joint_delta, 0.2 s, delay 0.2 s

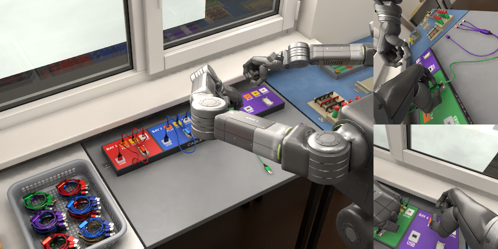R joints 77 29 -84 84 42 -45 76, 638 -37 107, 13 40 -91, 99 0 14, 5, tips 18 32 107, 18 62 108, 7 43 75, -10 40 66, -22 39 60. L joints 85 24 -99 57 126 -55 -74, 582 84 43, 5 -1 -100, 3 100 -1, 2, tips 18 -34 107, 18 -58 108, 7 -45 63, -10 -43 56, -22 -42 51. Torso joints 244. Base. Camera -456 890 1160, 64 -39 -67, -52 -86 0

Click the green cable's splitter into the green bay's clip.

R500500500500500500500499t500500500i500500500m500500500r500500500l500500500 L487460508416520440496498t501492496i501508495m500500501r500500500l500500500 B500500500
